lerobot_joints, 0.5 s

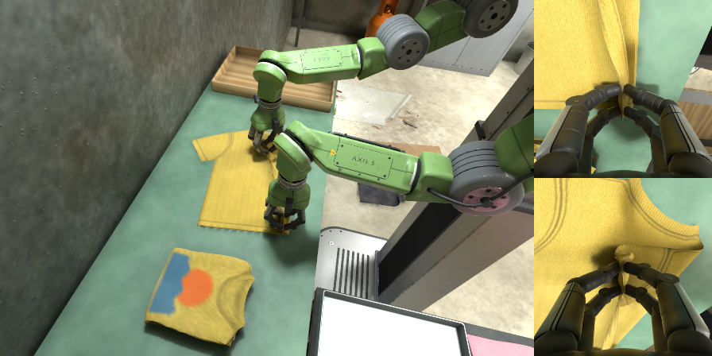R joints -21 -12 61 33 149 100 -50, 470 -48 830, 0 0 -100, -77 -64 0, 0, tips 19 -8 145, 18 8 144, -18 7 144, -18 -8 144. L joints -2 -35 48 79 36 -112 47, 362 189 827, 0 0 -100, -99 -15 0, 0, tips 18 7 145, 18 -9 144, -18 -9 145, -18 8 145. Torso joints 813. Base. Camera 343 601 1455, 11 -64 -76, -97 -25 7
{"right_j1.pos": -21.0, "right_j2.pos": -11.6, "right_j3.pos": 61.4, "right_j4.pos": 33.4, "right_j5.pos": 149.1, "right_j6.pos": 100.0, "right_j7.pos": -49.8, "right_grip.pos": 0, "right_thumb_x.pos": 18.7, "right_thumb_y.pos": -8.2, "right_thumb_z.pos": 145.0, "right_index_x.pos": 18.4, "right_index_y.pos": 7.6, "right_index_z.pos": 143.8, "right_middle_x.pos": -18.4, "right_middle_y.pos": 6.9, "right_middle_z.pos": 144.1, "right_ring_x.pos": -18.4, "right_ring_y.pos": -7.7, "right_ring_z.pos": 144.0, "left_j1.pos": -1.8, "left_j2.pos": -35.1, "left_j3.pos": 47.7, "left_j4.pos": 79.1, "left_j5.pos": 36.4, "left_j6.pos": -111.8, "left_j7.pos": 47.2, "left_grip.pos": 0, "left_thumb_x.pos": 18.4, "left_thumb_y.pos": 6.8, "left_thumb_z.pos": 145.1, "left_index_x.pos": 18.4, "left_index_y.pos": -9.3, "left_index_z.pos": 144.4, "left_middle_x.pos": -18.4, "left_middle_y.pos": -8.9, "left_middle_z.pos": 144.6, "left_ring_x.pos": -18.4, "left_ring_y.pos": 7.7, "left_ring_z.pos": 144.6, "t1.pos": 813.2, "forward.pos": 0.0, "left.pos": 0.0, "turn_left.pos": 0.0}

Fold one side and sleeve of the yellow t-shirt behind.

{"right_j1.pos": -21.3, "right_j2.pos": -14.0, "right_j3.pos": 62.5, "right_j4.pos": 34.8, "right_j5.pos": 149.0, "right_j6.pos": 100.2, "right_j7.pos": -49.6, "right_grip.pos": 0, "right_thumb_x.pos": 18.4, "right_thumb_y.pos": 12.9, "right_thumb_z.pos": 132.9, "right_index_x.pos": 18.4, "right_index_y.pos": -20.3, "right_index_z.pos": 127.0, "right_middle_x.pos": -18.4, "right_middle_y.pos": -20.9, "right_middle_z.pos": 127.4, "right_ring_x.pos": -18.4, "right_ring_y.pos": 20.3, "right_ring_z.pos": 126.9, "left_j1.pos": -1.8, "left_j2.pos": -35.1, "left_j3.pos": 47.6, "left_j4.pos": 79.0, "left_j5.pos": 36.3, "left_j6.pos": -111.7, "left_j7.pos": 47.0, "left_grip.pos": 0, "left_thumb_x.pos": 18.4, "left_thumb_y.pos": -13.7, "left_thumb_z.pos": 133.3, "left_index_x.pos": 18.4, "left_index_y.pos": 19.9, "left_index_z.pos": 126.7, "left_middle_x.pos": -18.4, "left_middle_y.pos": 20.5, "left_middle_z.pos": 126.9, "left_ring_x.pos": -18.4, "left_ring_y.pos": -21.4, "left_ring_z.pos": 126.6, "t1.pos": 813.2, "forward.pos": 0.0, "left.pos": 0.2, "turn_left.pos": 0.0}
